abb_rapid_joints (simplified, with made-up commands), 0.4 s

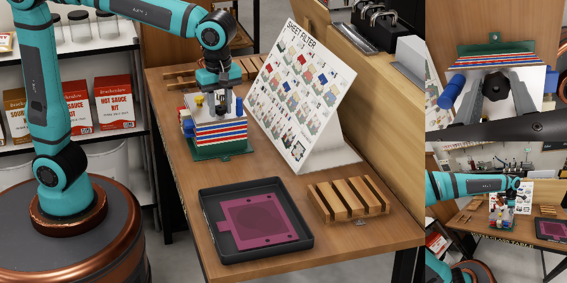R joints 45 -2 105 0 77 -134, 464 -400 133, 0 0 -100, -100 2 0, 34. Camera -73 -1692 897, 31 79 -52, 92 -39 -4
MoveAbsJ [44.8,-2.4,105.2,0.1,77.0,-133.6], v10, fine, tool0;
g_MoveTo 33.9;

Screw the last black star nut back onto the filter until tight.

MoveAbsJ [44.7,-2.5,105.3,0.0,77.0,-73.7], v10, fine, tool0;
g_MoveTo 0.0;
